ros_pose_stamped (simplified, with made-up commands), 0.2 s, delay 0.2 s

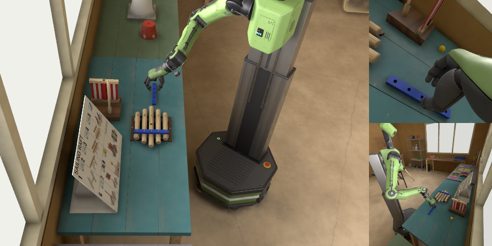R 340 -434 50, 2 -3 -100, 59 -80 4, 31, tips 15 24 124, 23 70 125, 6 70 125, -10 41 66. Base. Camera 1653 497 1482, -61 -33 -72, -56 83 8
pose: {position: {x: 0.3397, y: -0.4341, z: 0.0501}, orientation: {x: 0.950, y: 0.313, z: 0.006, w: 0.019}}
gripper: {position: 0.0313}
thumb: {thumb_x: 0.0150, thumb_y: 0.0236, thumb_z: 0.1243}
index: {index_x: 0.0234, index_y: 0.0699, index_z: 0.1250}
middle: {middle_x: 0.0062, middle_y: 0.0697, middle_z: 0.1253}
ring: {ring_x: -0.0105, ring_y: 0.0408, ring_z: 0.0657}
base: {forward: 0.0000, left: 0.0000, turn_left: 0.000}

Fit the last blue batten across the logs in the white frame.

pose: {position: {x: 0.3362, y: -0.4365, z: 0.0233}, orientation: {x: 0.950, y: 0.313, z: 0.000, w: 0.008}}
gripper: {position: 0.0314}
thumb: {thumb_x: 0.0152, thumb_y: 0.0236, thumb_z: 0.1243}
index: {index_x: 0.0234, index_y: 0.0700, index_z: 0.1250}
middle: {middle_x: 0.0060, middle_y: 0.0695, middle_z: 0.1249}
ring: {ring_x: -0.0101, ring_y: 0.0407, ring_z: 0.0650}
